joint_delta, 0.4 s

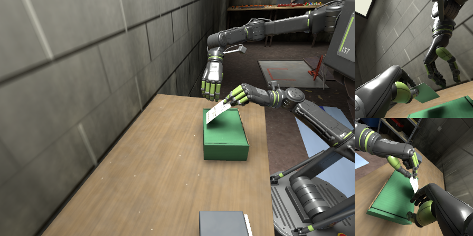R joints 75 34 -77 81 97 -60 -33, 544 -80 953, 1 1 -100, 28 96 1, 24, tips 15 28 124, 21 66 125, 4 66 125, -12 66 122, -28 68 109. L joints 15 12 -50 111 119 56 -105, 519 16 974, 84 -9 -53, -54 -9 -84, 0, tips 15 -41 124, 17 -53 125, 6 -44 67, -10 -41 59, -21 -40 54. Torso joints 444. Base. Camera 691 654 1356, 2 -83 -56, -100 2 -6

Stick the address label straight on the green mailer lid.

R500510505504505492494499t500500500i500501500m500500501r500500500l500500500 L501500501495500498503501t500495499i500505499m500500500r500500501l500500500 B500500500
